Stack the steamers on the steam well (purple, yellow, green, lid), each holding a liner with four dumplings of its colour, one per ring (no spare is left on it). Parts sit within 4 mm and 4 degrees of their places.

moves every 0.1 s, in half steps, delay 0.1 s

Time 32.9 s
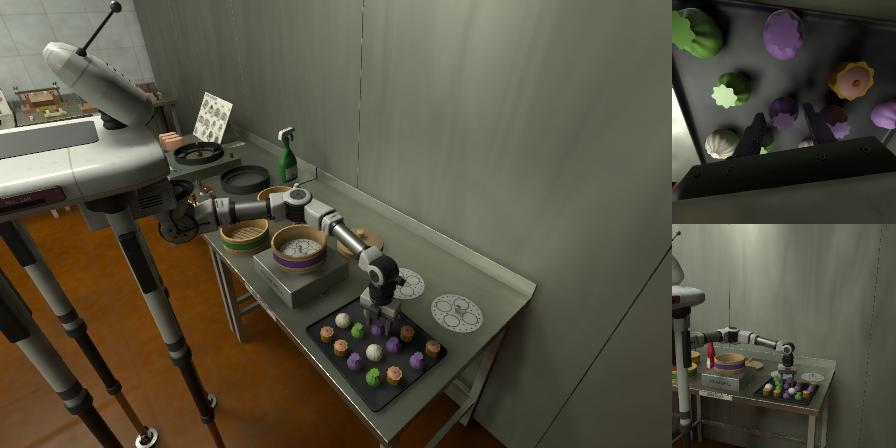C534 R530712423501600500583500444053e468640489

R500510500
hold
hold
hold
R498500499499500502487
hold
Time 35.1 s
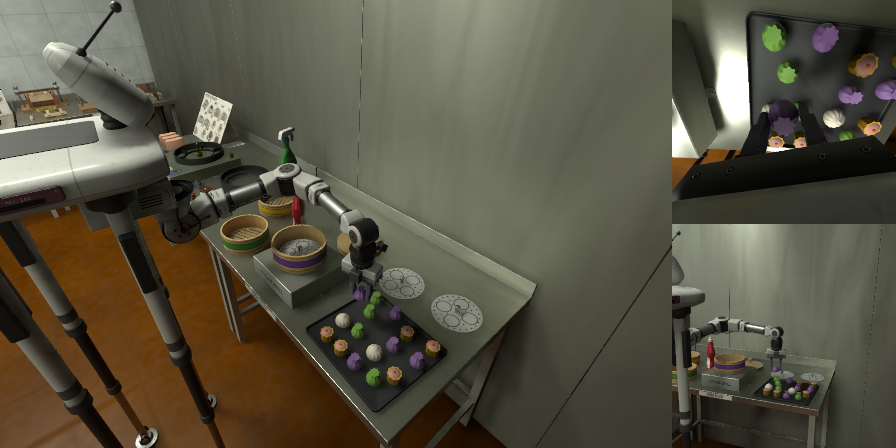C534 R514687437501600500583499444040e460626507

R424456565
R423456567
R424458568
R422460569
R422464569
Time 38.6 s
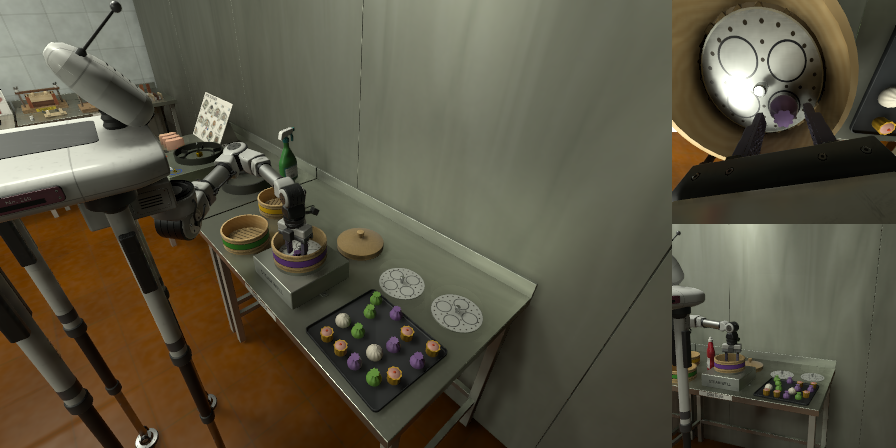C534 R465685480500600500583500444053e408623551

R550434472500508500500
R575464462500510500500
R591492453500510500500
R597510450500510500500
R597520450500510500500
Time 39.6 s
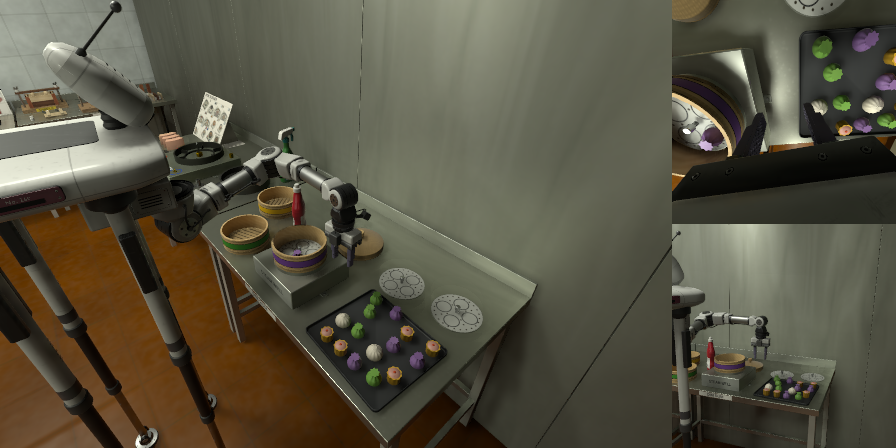C534 R503675460499600500573501431053e445620526

R594542452500510500500
R591546453498510499500
R590548455499510497500
R589552456501510498500
R583558458501510498500
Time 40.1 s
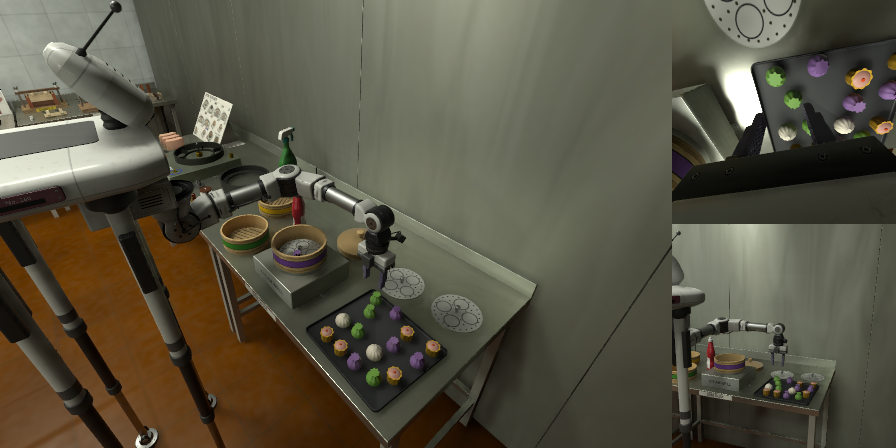C534 R530687446499600499565500424053e461628505

R569564465499510497500
R553564476499508497500
R529552488501506498500
R512536496
R503520502
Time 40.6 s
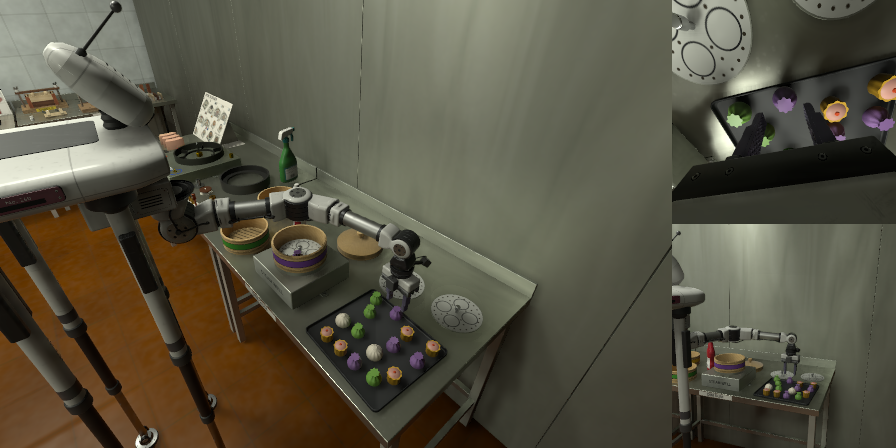C534 R545702437499600499559500419053e469638486

hold
hold
hold
R501510498
R498522499
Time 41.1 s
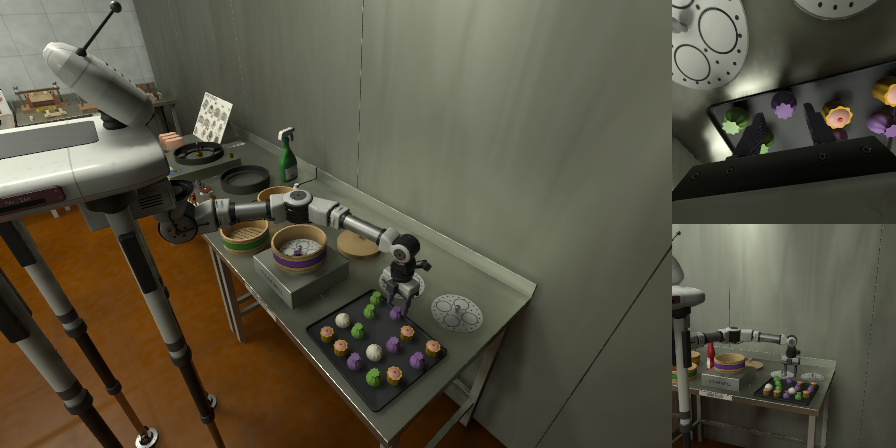C534 R546704438500600500559500419053e469639485

R498530499
R500530500
R500526500
R500522500
R500518500
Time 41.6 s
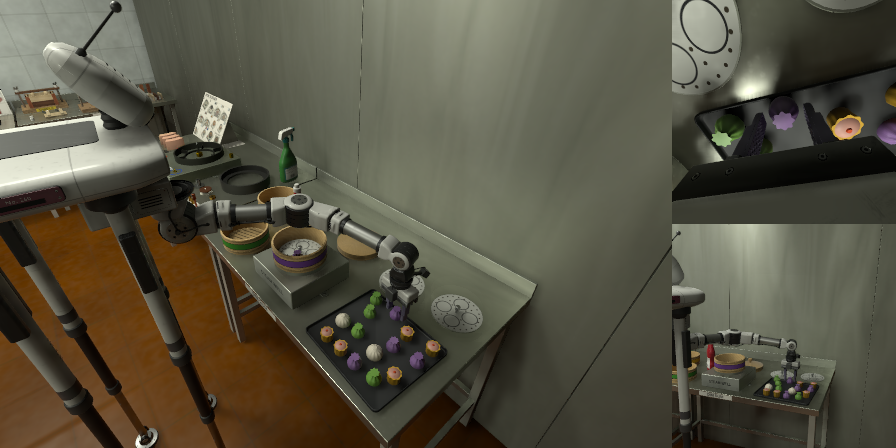C534 R546711437500600500559500419053e469643485

R500514500
hold
hold
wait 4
R499500502
hold
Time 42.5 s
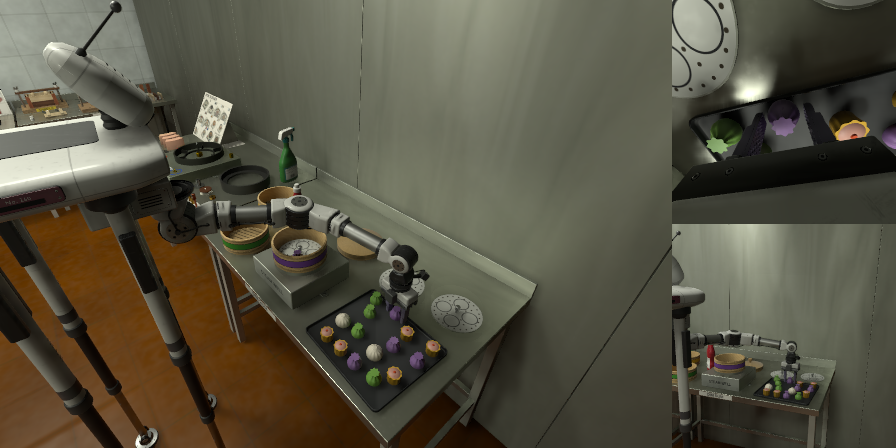C534 R546714438500600500559500419053e469644484

hold
hold
R500500500500500500487
hold
hold
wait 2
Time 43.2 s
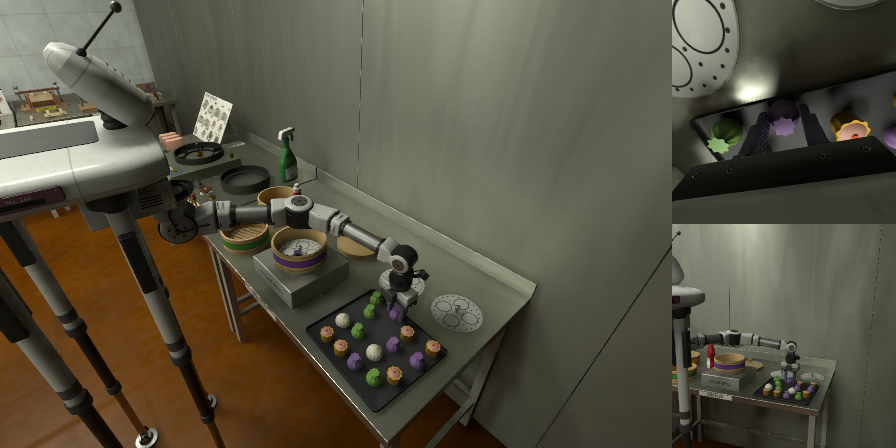C534 R546714438500600500559500419041e469644485

hold
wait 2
R500486500
R500470500
R496444502
R487426509500502500500
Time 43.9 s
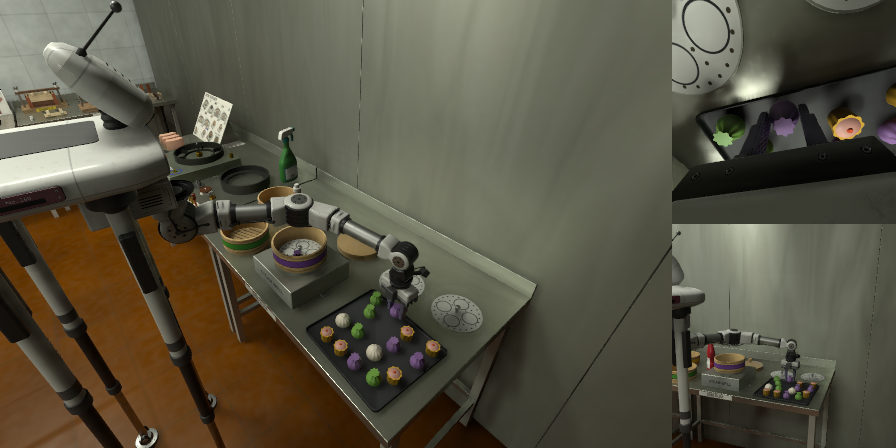C534 R545710438500600500559500419040e469642485

R468418525
R448424541500502500500
R433436555500502500500
R424444557500502500500
R421450559499502502500
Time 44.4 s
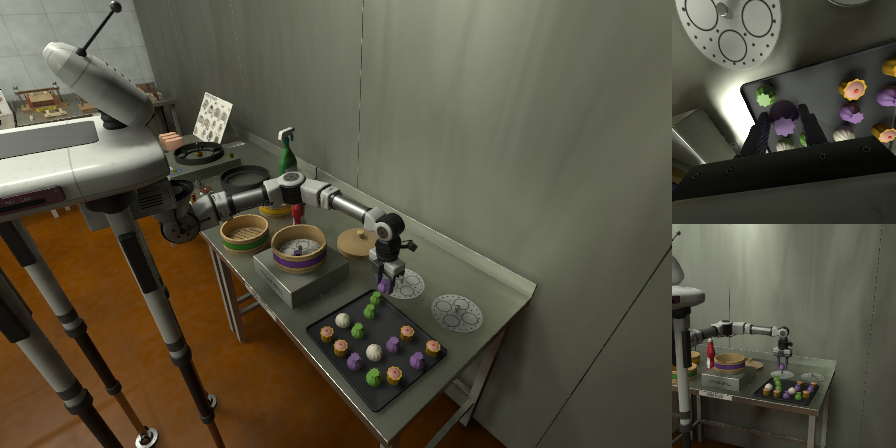C534 R536692446501600500558499418040e463631501

R420454561499504502500
R419458562
R417458561
R417458561499502502500
R417460561499504502500e427482568
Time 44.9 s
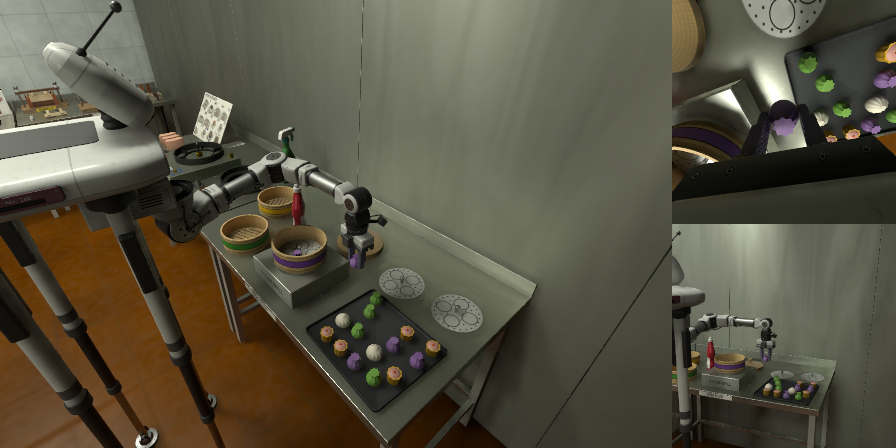C534 R512678463501600500556499417040e447623524

R417464564e426488562
R416468563501502503500
R415476565502502501500
R415486565500504500500
R420508561
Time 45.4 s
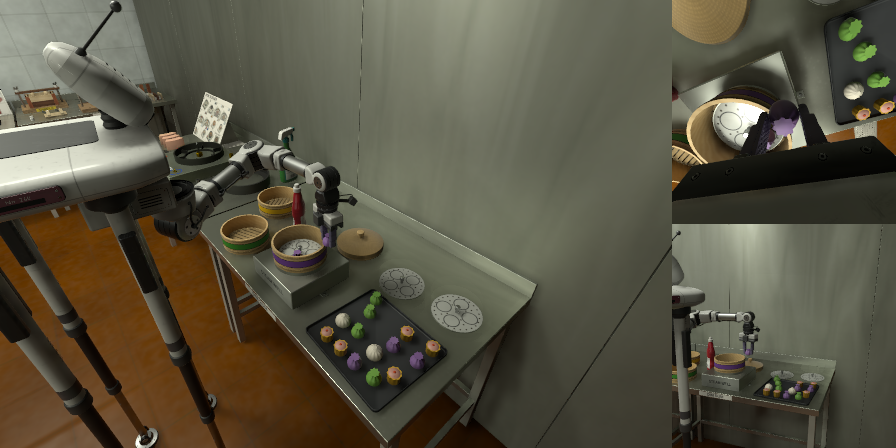C534 R490670480501600500553500416040e426619541

R429534553499502502500
R454558535
R479568518501502503500
R494560506
R498546499
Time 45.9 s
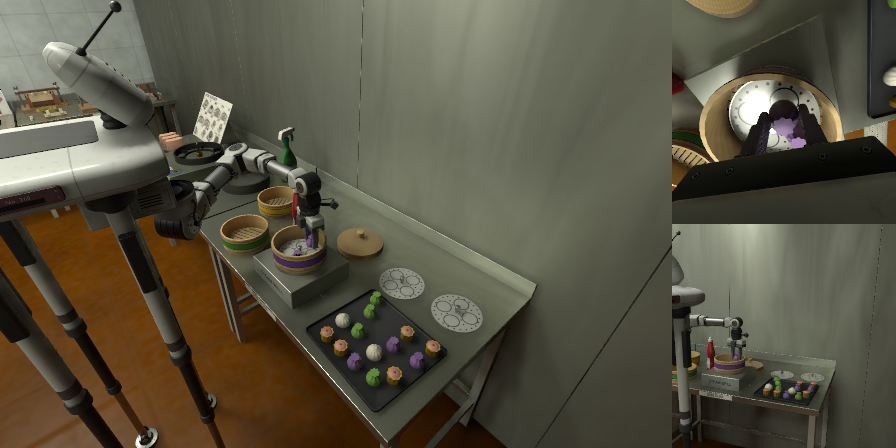C534 R477682490500600500552500414040e409625550

R500532500
R500522500
R500514500
R500510500
hold
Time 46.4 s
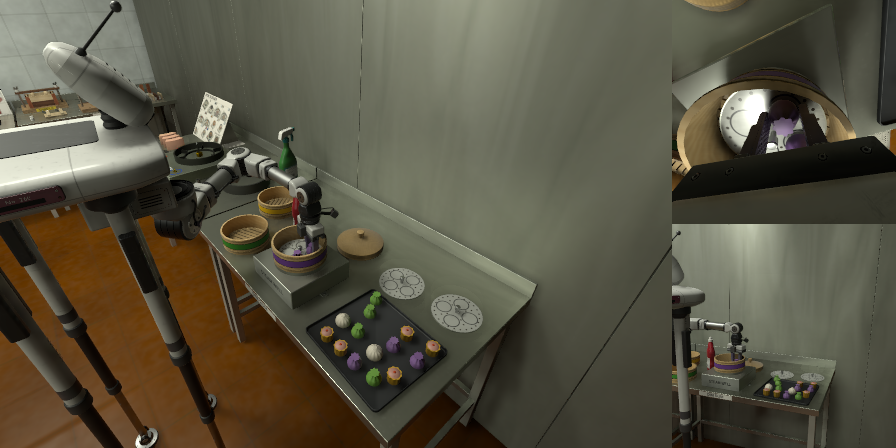C534 R477689490500600500552500414040e409629551

hold
R500502500500500500513
hold
hold
hold
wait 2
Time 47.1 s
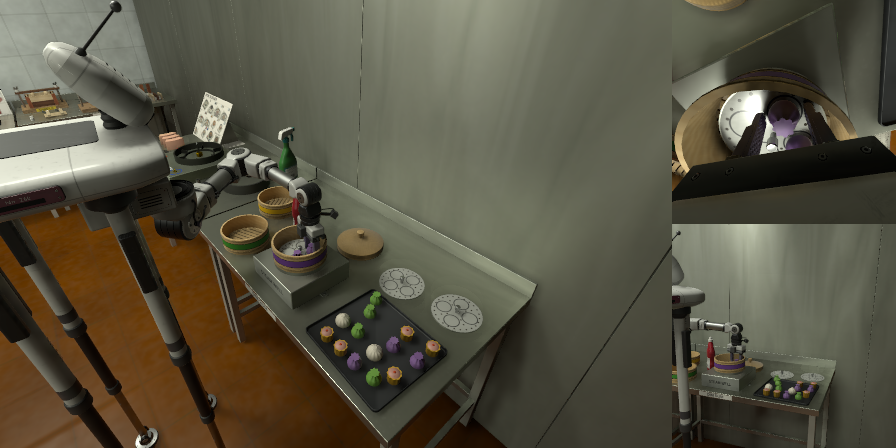C534 R477690490500600500552500414053e409629551

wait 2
R500486500
R501470498
R502446497
R507428493
R519424477
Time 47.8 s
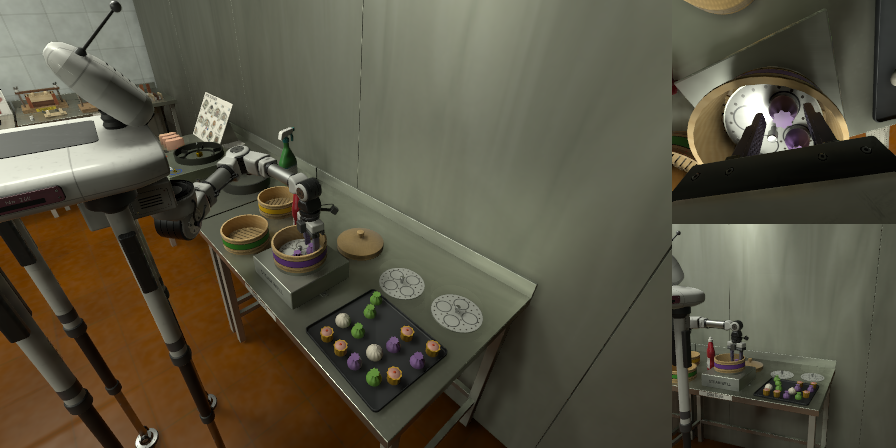C534 R477683490500600500552500414053e409626551

R532434456
R549462436
R560492422
R565512415
R566520414
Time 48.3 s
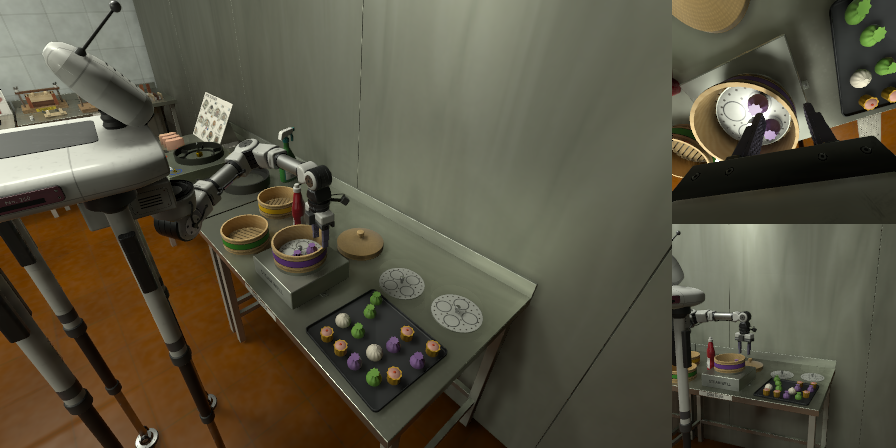C534 R487670477500600500552500414053e424618542

R565524415
R564526417
R564530417
R564532417
R565532418499500497500
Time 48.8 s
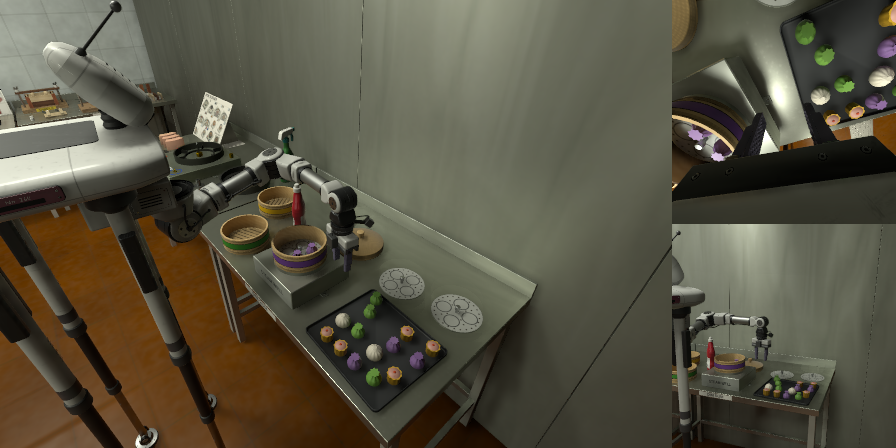C534 R504676454499600500552501414053e447620524

R563532419
R563536419
R563536419
R564538420
R563540422
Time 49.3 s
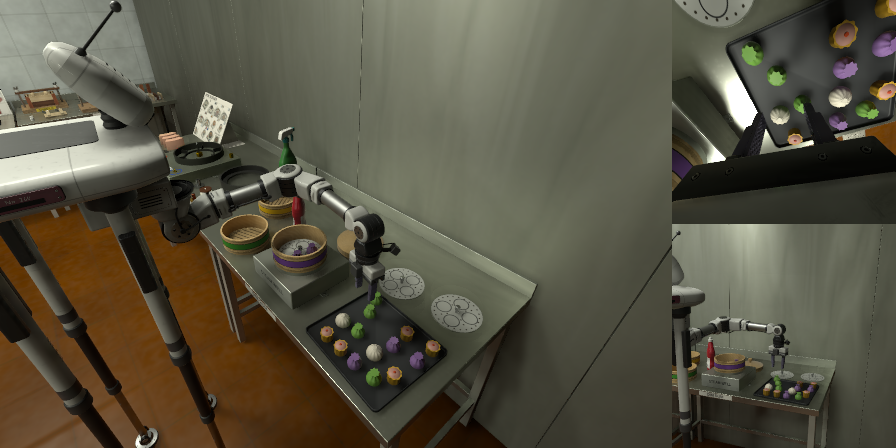C534 R521685432500600500552500414053e462626502

R560544422
R558548426
R551552437
R540552452
R524544473
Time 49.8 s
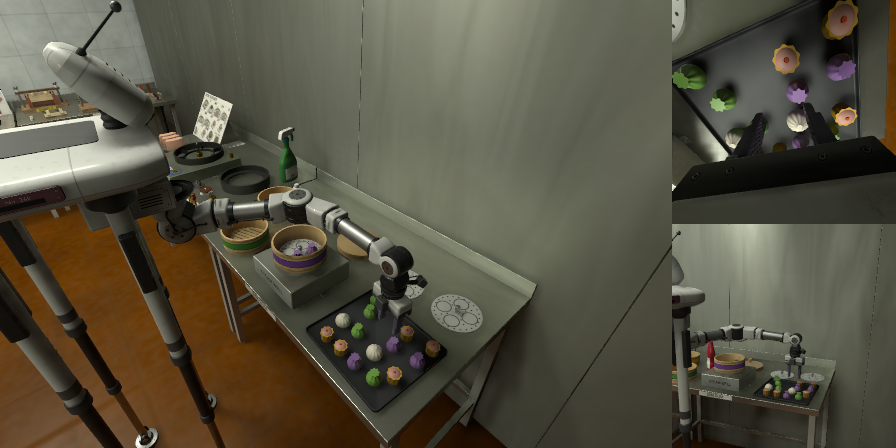C534 R536697412500600500552500414053e470635474

R511532490
R503516499
hold
hold
R499512502
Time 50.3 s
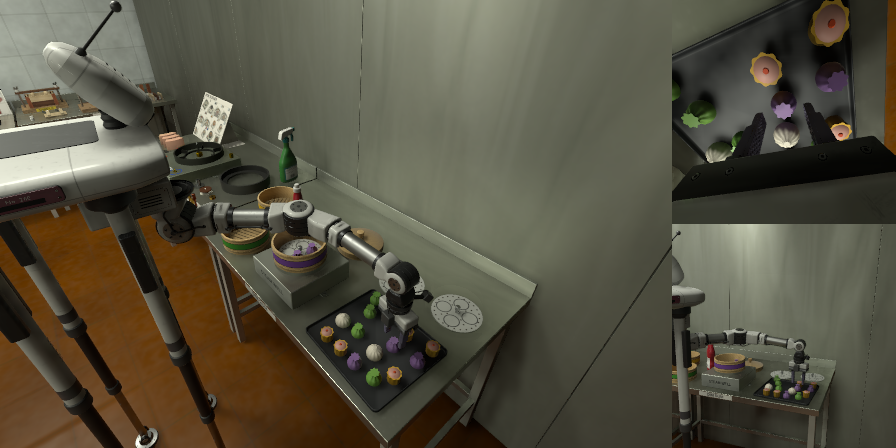C534 R539704408500600500552500414053e471639468

R499522502
R500528500
R500528500
R500528500
R500524500
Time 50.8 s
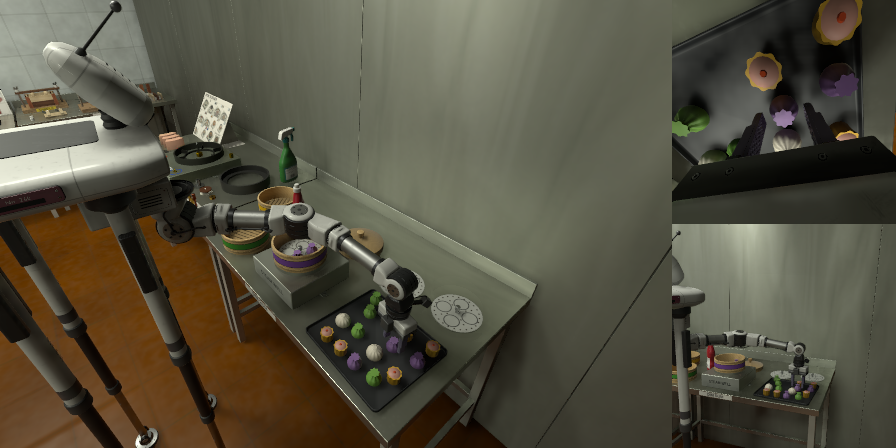C534 R539709408501600500552500414053e471641468

R500518500
R500512500
R500506500
hold
hold
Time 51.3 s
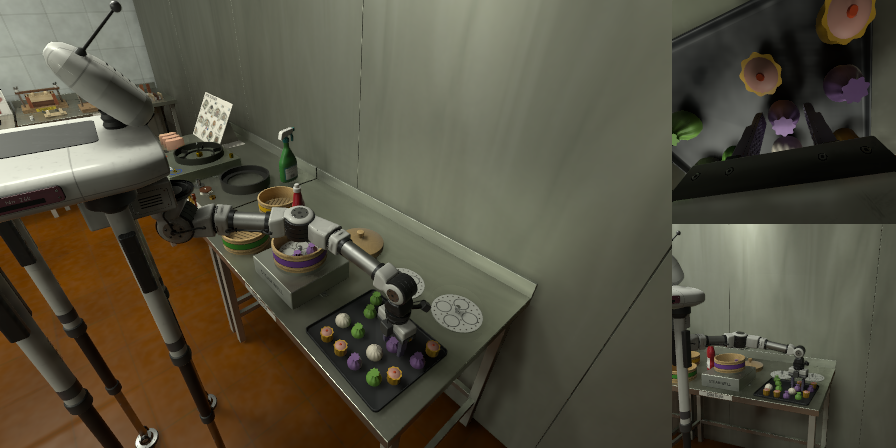C534 R539714408501600500552499414053e471644467

R500500500500500500487
hold
hold
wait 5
R500488500
R499470502
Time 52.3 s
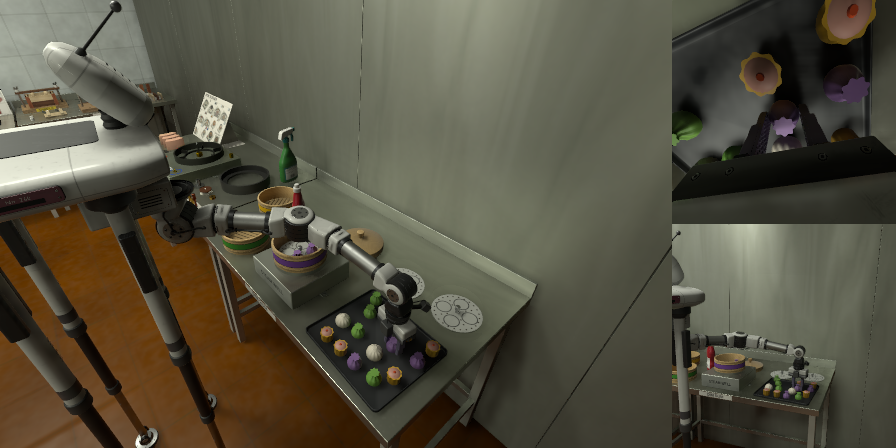C534 R539714408501600500552499414040e471644467

R496442507500496500500
R490422515500490500500
R474418533500486500500
R458424556500482500500
R445436572499480502500
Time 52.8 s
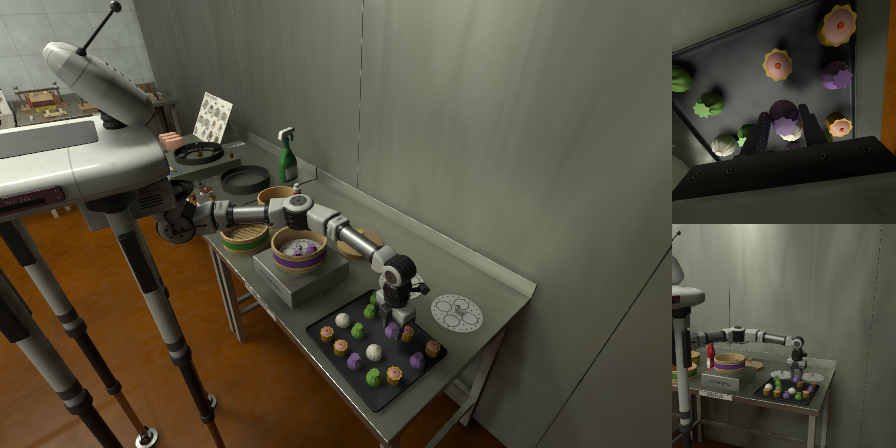C534 R536698411501600500557499418040e470635475

R440448578499478502500
R437456581499478502500
R435460585499480502500
R434462586501480503500
R434464586502478501500
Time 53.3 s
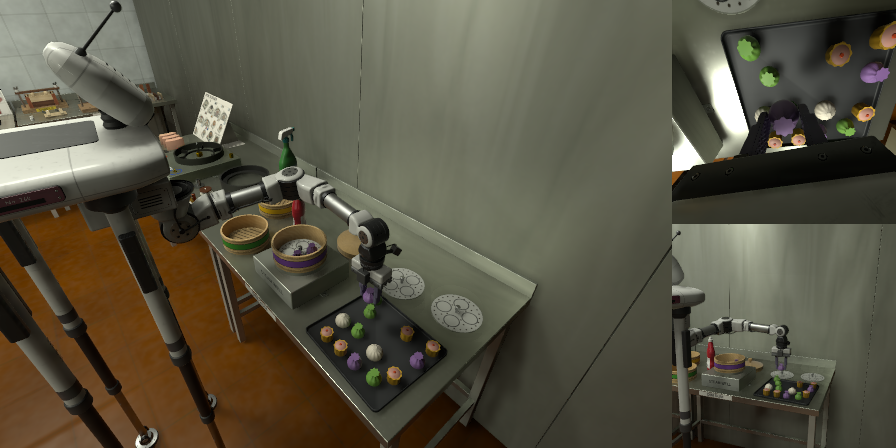C534 R522686430501600499570499429040e462625503

R434466583500478500500
R433468585499480502500
R434468586501480503500
R434470586501478503500
R433474585499478502500
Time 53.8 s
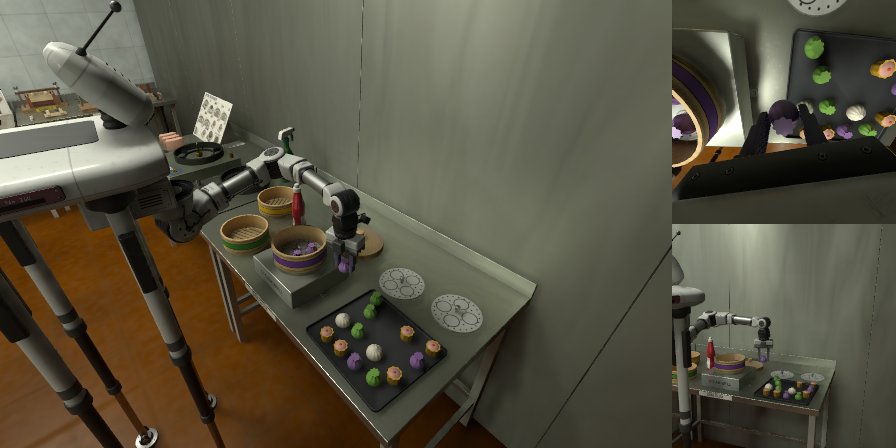C534 R505676453501600500582499443040e445618526

R431478587499480502500
R432484590499480502500
R432488590502480501500
R432496590502480501500
R430504589499478502500
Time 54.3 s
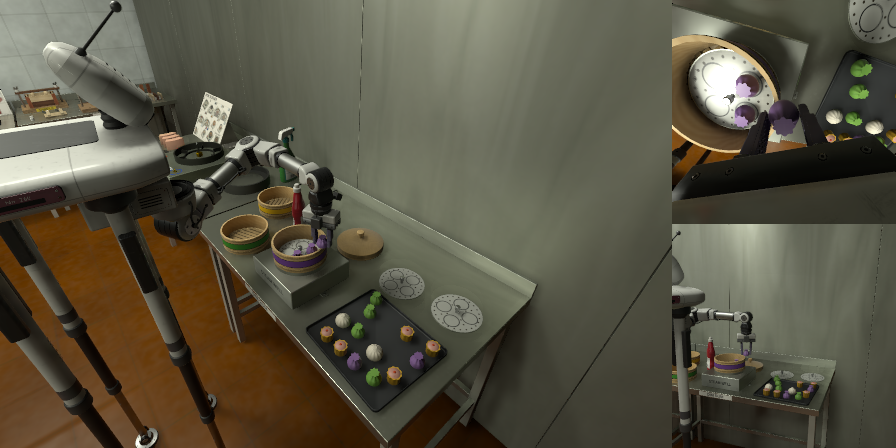C534 R487670476501600499592499460040e421614543

R431516587499478502500
R437530581500480500500
R454550558502482501500e429532524
R472564537502484501500
R488560516
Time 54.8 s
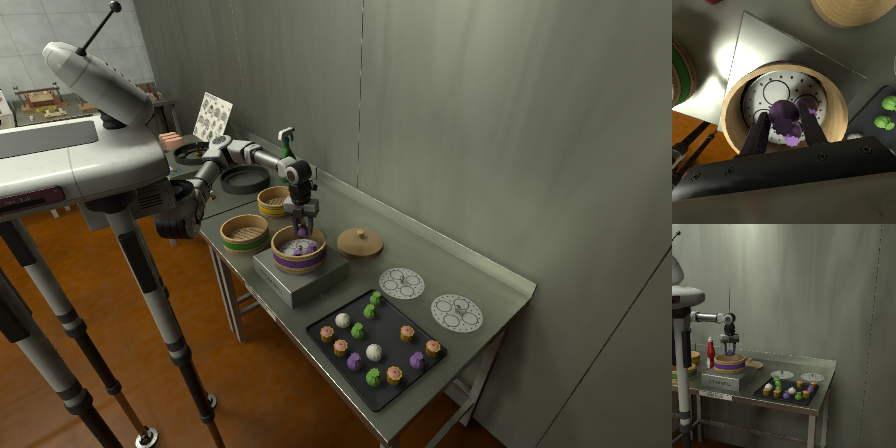C534 R469676500501600500598499480040e394619553

R497546505500496500500
R500534500
R501524498
R501516498
R500510500
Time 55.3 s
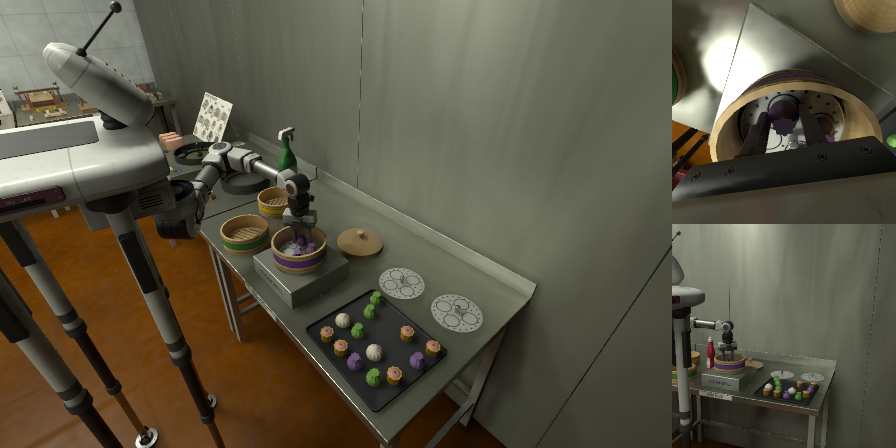C534 R467688502500600500599500485040e393625554

hold
hold
R500502500499500502512
hold
hold
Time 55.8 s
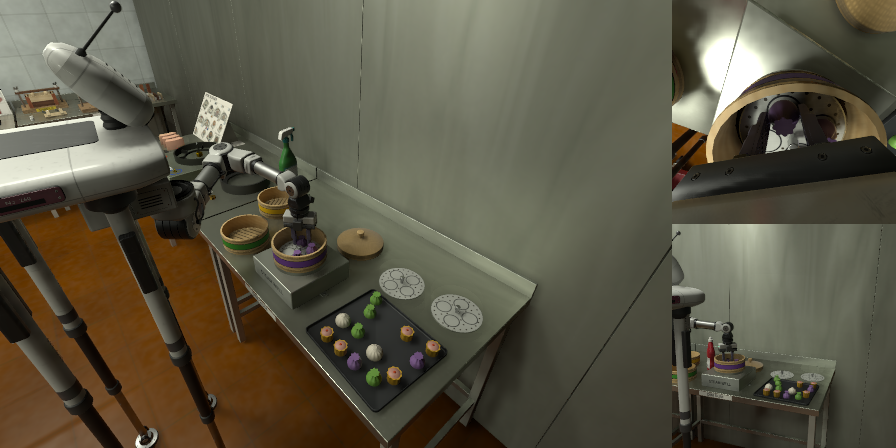C534 R467689502500600500599500484041e393625554

hold
hold
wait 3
R500488500
R500472500
R502446497500506500500
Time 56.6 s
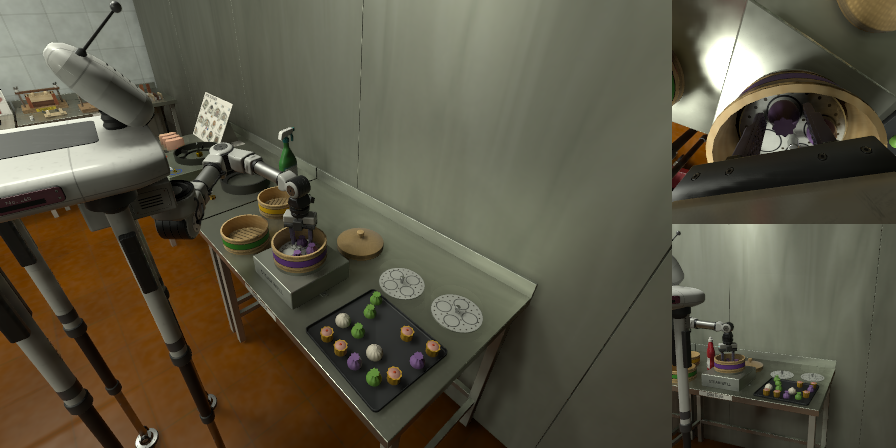C534 R467689502500600499599500484053e393625554

R505428489500514500500
R515426465500522500500
R525440438500528500500
R534462415500532500500
R541482405500532500500
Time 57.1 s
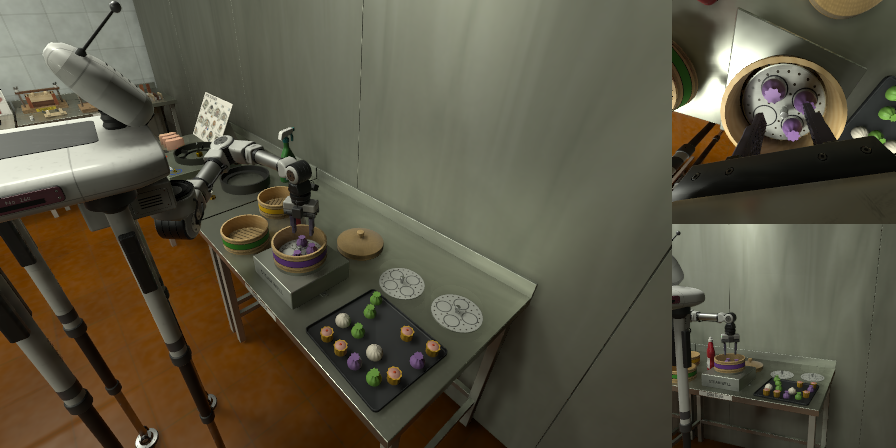C534 R470672495500600500595500470053e399617552

R541496401500532500500
R541504401500532500500
R541508401500532500500
R541512401500534500500
R541516401498534499500
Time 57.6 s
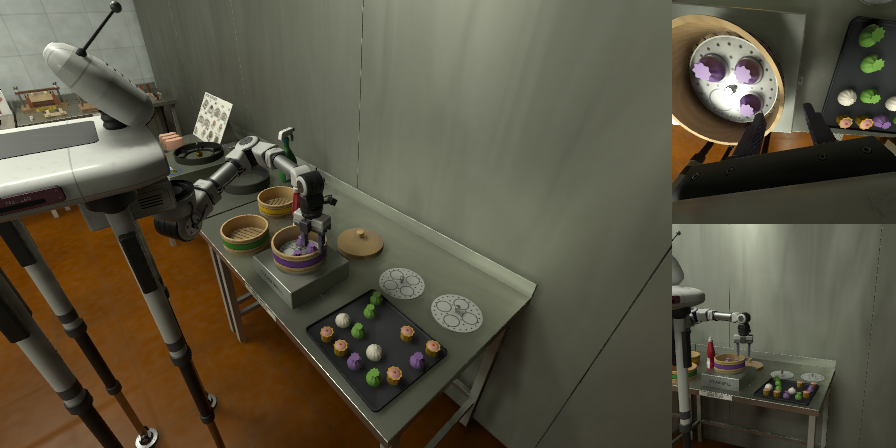C534 R481671468499600500582501443053e426615540

R541520401498532499500
R540524402499532497500
R539528404501532498500
R539530404500532500500
R539532404498532499500
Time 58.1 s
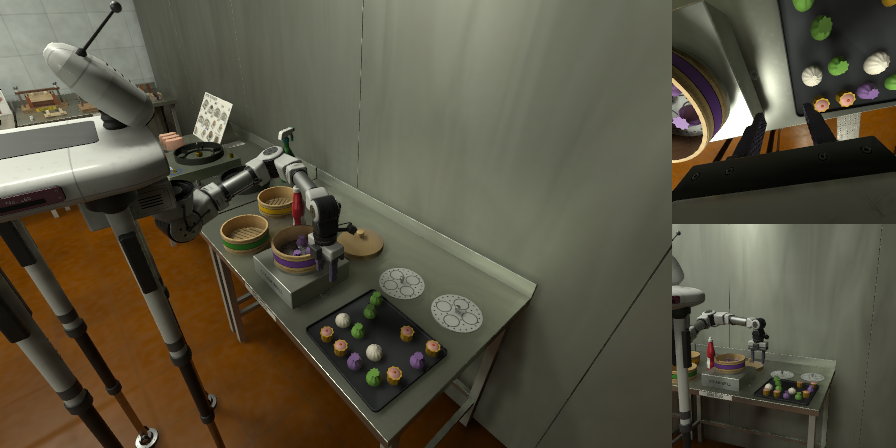C534 R490676445500600500563500423053e448618522

R539534404498534499500
R538536406498534499500
R537538407498532499500
R538542408499532497500
R537548410501532498500
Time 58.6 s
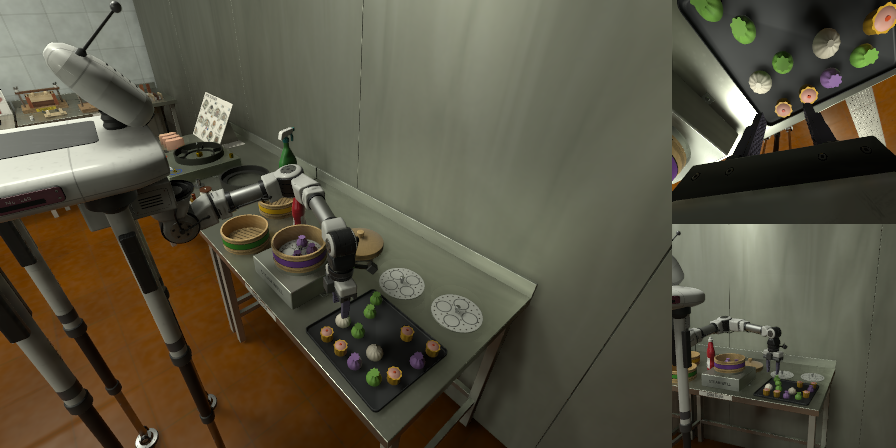C534 R501686416500600499534500406053e463625499

R534552415500532500500
R529558431498530499500
R522560450498526499500
R511548474498518499500
R504532490499510497500
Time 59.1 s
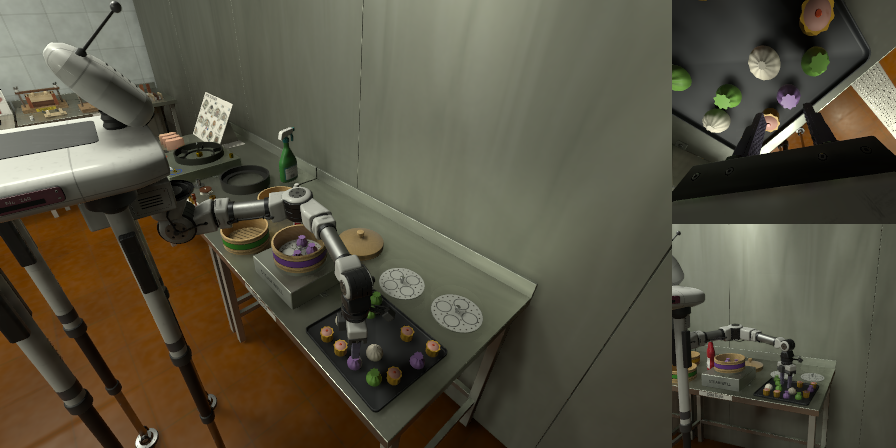C534 R509700396500600500507500400053e470634478

R500516500
R500504500500502500500
hold
hold
R499510502
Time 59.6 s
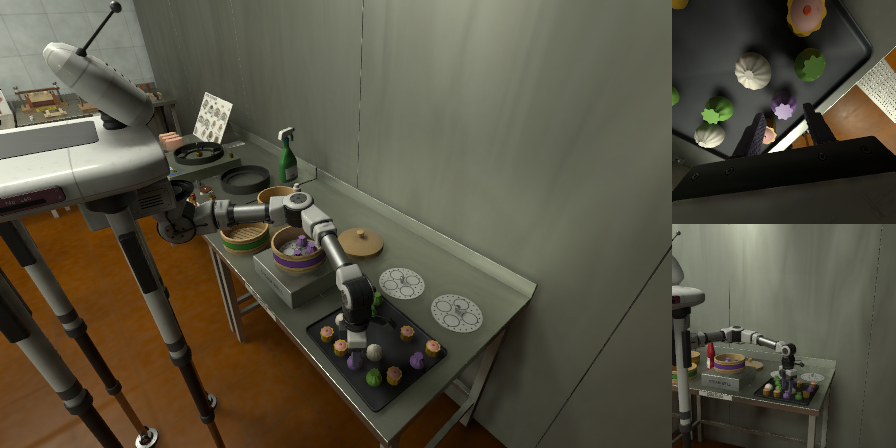C534 R510704395500600500501500400053e470637476

R499522502
R500530500
R500530500
R500526500
R500522500
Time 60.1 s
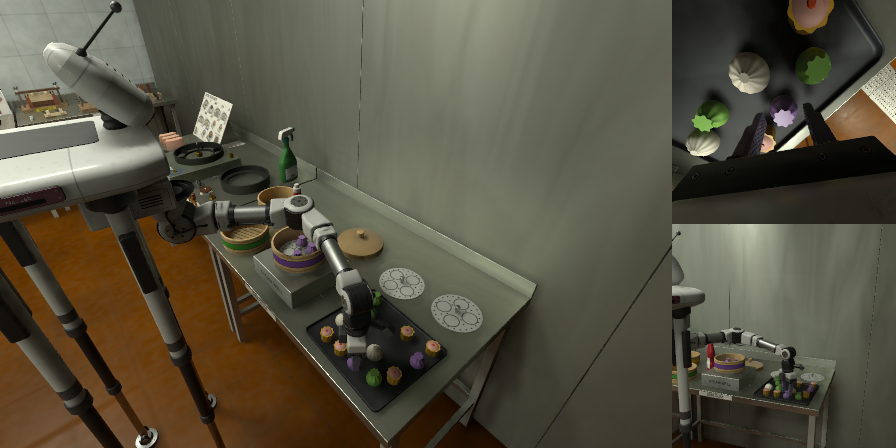C534 R510709395500600500502500400053e470639476

R500518500
R500512500
R500506500
hold
hold
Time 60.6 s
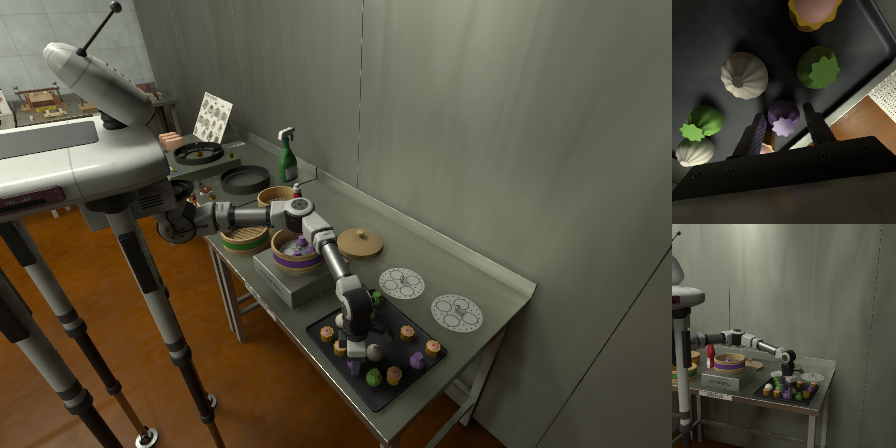C534 R510714395500600500502500400053e470641476

hold
R500500500500500500487
hold
hold
hold
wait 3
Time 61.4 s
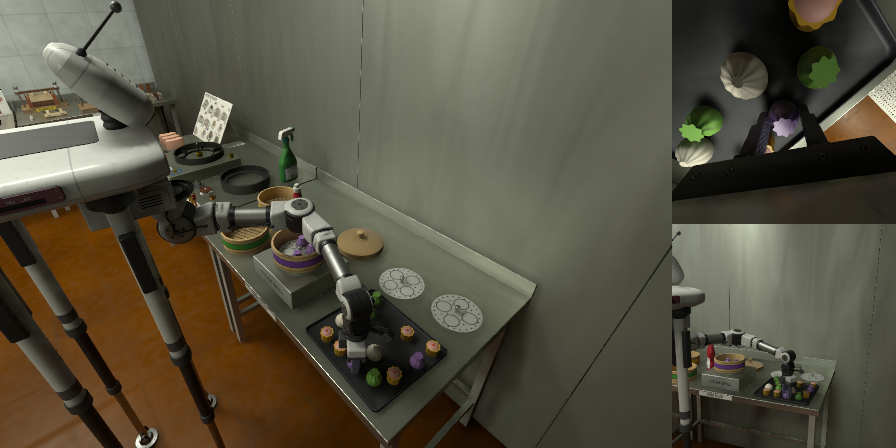C534 R510714395500600500502500400040e470642476

hold
R500488500
R499472502
R497444505
R493424512
R480418535
R468426558
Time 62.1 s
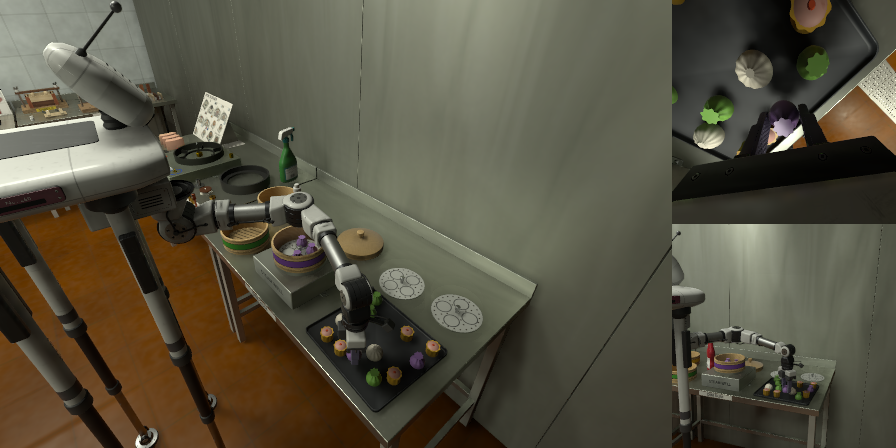C534 R509703396500600500501500400040e470636478

R461438574
R454448582
R450454587
R449458589
R449460589
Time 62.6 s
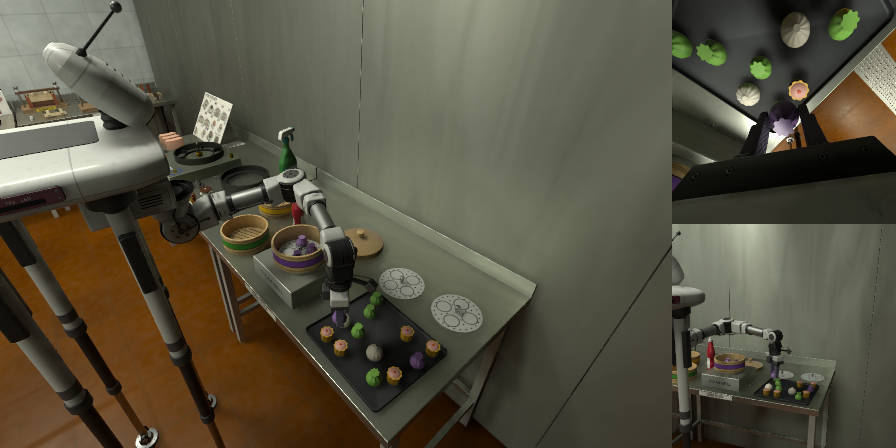C534 R498687415501600500502500400040e463626500

R451464590
R450466591
R448466590
R447468592
R447470592
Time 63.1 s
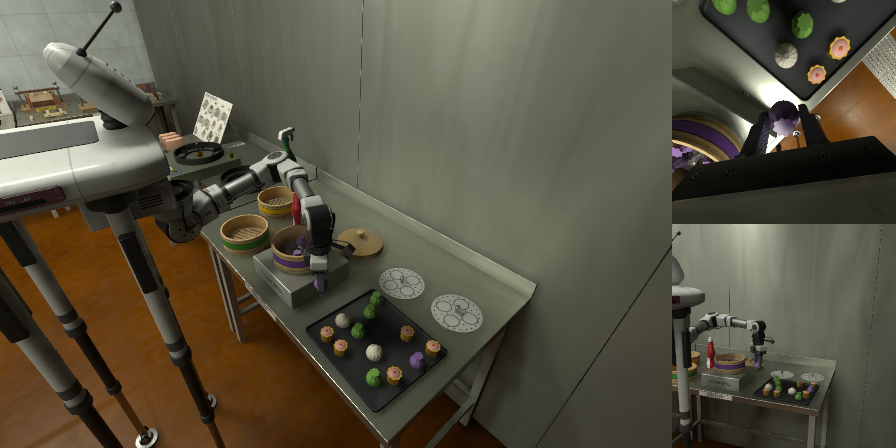C534 R485677439501600500501500400040e448620523

R446474594e417506576
R448478595e410508571
R448484595
R446490594
R445498595
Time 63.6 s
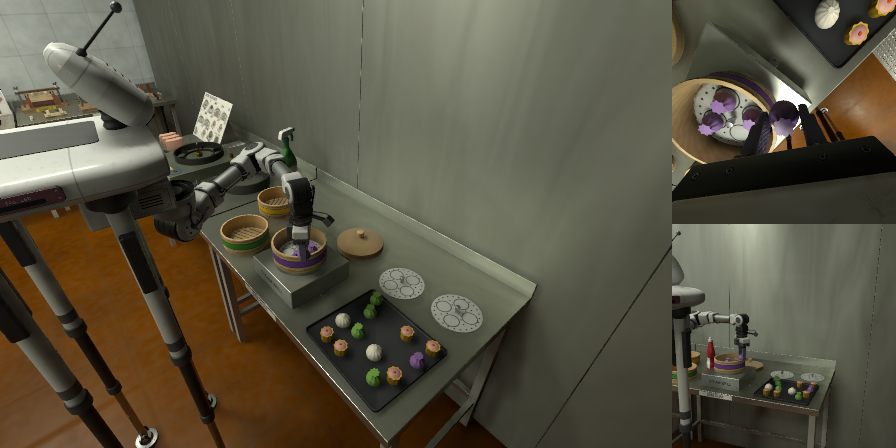C534 R471671464501600500502500400040e425620542

R446506594
R448522590
R454538582
R469552556
R484562530
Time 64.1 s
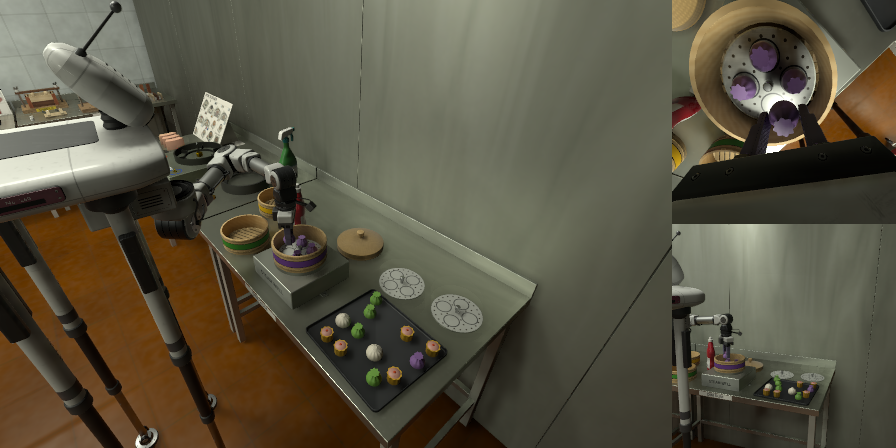C534 R457675488500600500501500400040e396629554

R494556510
R498542503
R500530500
R500522500
R500514500
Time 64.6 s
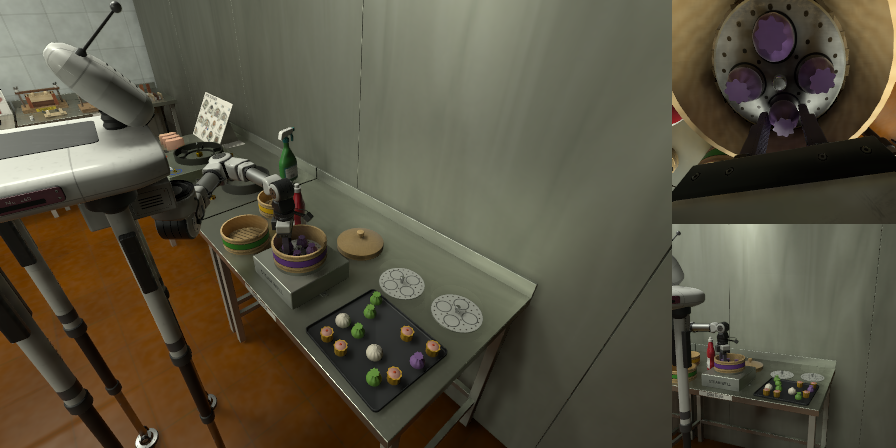C534 R455688492500600500501500400040e390636556

R500510500
hold
hold
R500504500500500500513
hold
hold
